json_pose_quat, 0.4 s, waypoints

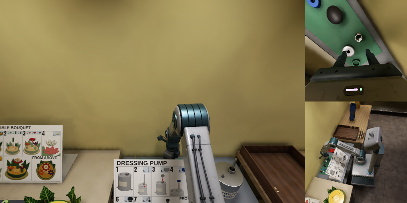R 607 -34 58, 0 0 -100, 75 -66 0, 60. Base. Camera 14 140 814, 87 -9 -48, -11 -99 0
{"arm": {"position": [0.607, -0.034, 0.058], "rotation": [0.001, 0.912, 0.410, -0.003], "gripper": 0.060}, "base": [0.000, 0.000, 0.000]}

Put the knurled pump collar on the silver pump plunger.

{"arm": {"position": [0.581, -0.021, 0.060], "rotation": [0.002, 0.890, 0.457, -0.003]}}
